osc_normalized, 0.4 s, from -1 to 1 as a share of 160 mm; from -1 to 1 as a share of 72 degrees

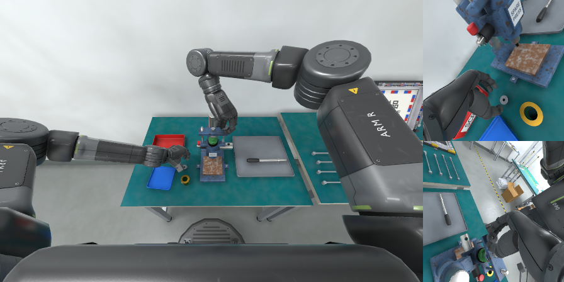R 431 -47 1061, 0 1 -100, -78 -63 -1, 19, tips 14 30 124, 23 63 125, 7 65 126, -10 42 56, -22 41 51. L 420 146 811, -1 0 -100, -87 50 0, 41, tips 15 -19 125, 24 -75 125, 6 -75 125, -10 -40 66, -21 -39 59. Base. Head 0 52. Camera 71 2 1443, 61 0 -79, 0 -100 0

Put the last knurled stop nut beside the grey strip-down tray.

[0.005, -0.005, 0.022, 0.002, 0.001, 0.022, 0.92, -0.006, -0.047, 0.017, 0.004, 0.018, 0.006, -0.001, 0.013, 0.004, 0.000, 0.000, 0.000, -0.003, 0.006, -0.003, 0.000, 0.000, 0.000, 0.000, 0.000, 0.000, 0.14, 0.000, 0.000, 0.000, 0.000, 0.000, 0.000, 0.000, 0.000, 0.000, 0.000, 0.000, 0.000, 0.000, 0.000, 0.000, 0.000, 0.000, 0.000, 0.000, 0.000]
